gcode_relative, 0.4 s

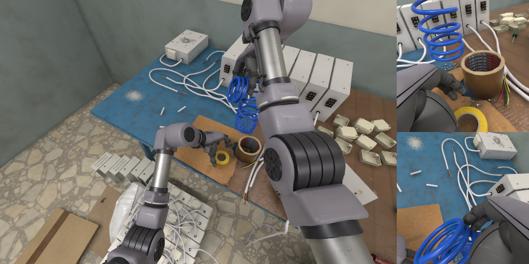R 687 -92 280, -37 -3 -93, 87 35 -36, 70, tips 15 3 124, 24 89 125, 5 88 125, -14 81 122, -35 80 109. L 564 -51 46, -22 -37 -90, -86 52 0, 86, tips 15 4 124, 25 -97 126, 5 -97 125, -11 -40 66, -27 -38 60. Base. Head 6 54. Camera 232 7 647, 58 6 -81, 10 -99 0

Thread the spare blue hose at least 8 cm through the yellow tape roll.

T1 G91 G1 X0.0 Y0.0 Z0.0 A0.0 B0.0 C0.0 S54.9
T2 G91 G1 X-0.8 Y-0.4 Z-13.9
